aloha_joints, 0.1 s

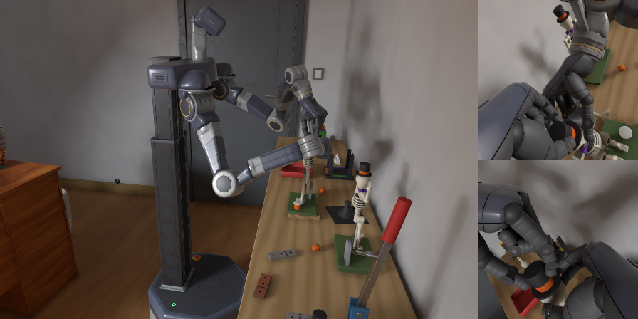R joints 38 41 -31 82 91 -90 13, 496 -112 263, -42 81 -41, 89 46 0, 30, tips 16 22 124, 25 68 125, 6 66 124, -10 43 56, -22 42 51. L joints -11 69 -36 83 37 -101 17, 492 -111 309, -1 2 -100, -73 68 2, 10, tips 21 -30 124, 15 -65 125, 6 -45 63, -11 -43 56, -22 -42 51. Torso joints 600. Base. Camera 434 -1328 648, -16 92 -35, 98 18 1
[-0.194, 1.209, -0.633, 1.452, 0.640, -1.765, 0.298, 0.11, 0.021, -0.030, 0.124, 0.015, -0.065, 0.125, 0.006, -0.045, 0.063, -0.011, -0.043, 0.056, -0.022, -0.042, 0.051, 0.657, 0.723, -0.543, 1.425, 1.595, -1.574, 0.226, 0.31, 0.016, 0.022, 0.124, 0.025, 0.068, 0.125, 0.006, 0.066, 0.124, -0.010, 0.043, 0.056, -0.022, 0.042, 0.051, 0.600, 0.000, 0.000, 0.000]

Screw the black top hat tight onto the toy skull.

[-0.178, 1.213, -0.609, 1.417, 0.728, -1.742, 0.152, 0.00, 0.012, -0.066, 0.106, 0.022, -0.027, 0.105, 0.006, -0.045, 0.063, -0.011, -0.043, 0.056, -0.021, -0.041, 0.051, 0.655, 0.727, -0.543, 1.419, 1.600, -1.578, 0.222, 0.15, 0.019, 0.058, 0.110, 0.022, 0.050, 0.119, 0.006, 0.053, 0.119, -0.010, 0.043, 0.056, -0.022, 0.042, 0.051, 0.600, 0.000, 0.000, 0.000]
